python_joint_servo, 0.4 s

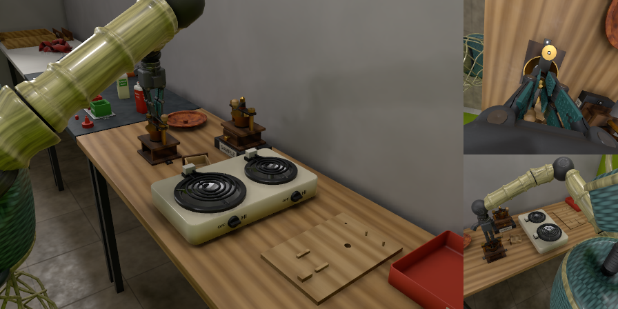R joints 120 3 62 91 122 67 -10, 683 213 178, 0 1 -100, 99 -10 0, 13. Torso joints 629. Base. Camera 22 -1004 667, 57 69 -44, 77 -64 -1
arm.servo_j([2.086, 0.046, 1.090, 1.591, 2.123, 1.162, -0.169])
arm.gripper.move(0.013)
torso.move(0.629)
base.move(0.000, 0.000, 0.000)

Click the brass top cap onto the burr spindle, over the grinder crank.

arm.servo_j([2.086, 0.047, 1.090, 1.592, 2.123, 1.161, -0.169])
arm.gripper.move(0.028)
